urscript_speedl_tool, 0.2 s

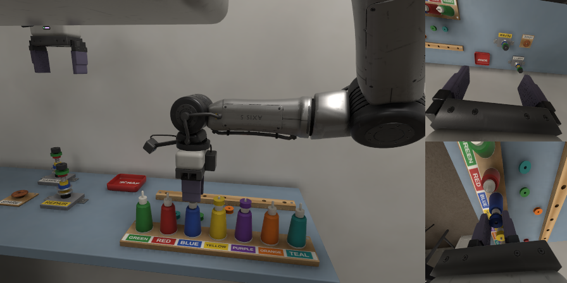R -36 261 517, 0 100 0, 13 0 99, 25. L -365 10 654, 0 100 0, -98 0 20, 94. Base. Camera 378, 1 27 96, 100 -2 0

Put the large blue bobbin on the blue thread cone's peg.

speedl(in_tool([0.001, 0.000, 0.030, 0.00, 0.00, 0.00]), a=5) # right
rq_move(204) # right
speedl(in_tool([0.000, 0.000, 0.000, 0.00, 0.00, 0.00]), a=5) # left
rq_move(0) # left
set_base([0.000, 0.000, 0.00])
